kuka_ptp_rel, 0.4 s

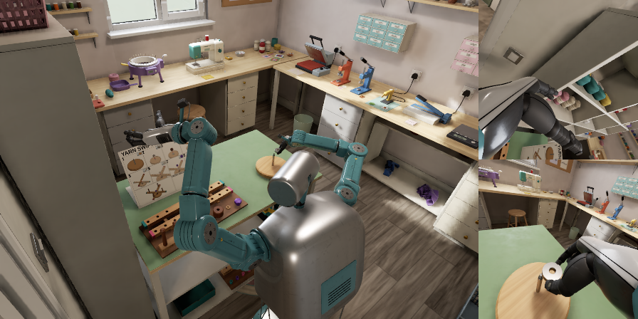R joints 122 64 -98 106 58 -74 106, 640 -354 149, 35 28 -89, 63 -78 1, 21, tips 15 22 124, 16 71 125, 6 45 63. L joints 24 139 42 90 -97 87 -22, 476 414 631, 100 5 -7, 7 -94 34, 96, tips 15 12 123, 21 -106 124, 4 -106 125. Torso joints 157. Base. Camera -365 627 1120, 65 -46 -60, -55 -83 3

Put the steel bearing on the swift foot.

R: PTP_REL {A1 -2.73, A2 -3.29, A3 -0.34, A4 -1.98, A5 -2.24, A6 1.28, A7 2.70}
R: GRIP(5.9)
L: PTP_REL {A1 0.06, A2 0.05, A3 0.04, A4 0.02, A5 0.04, A6 0.06, A7 0.01}
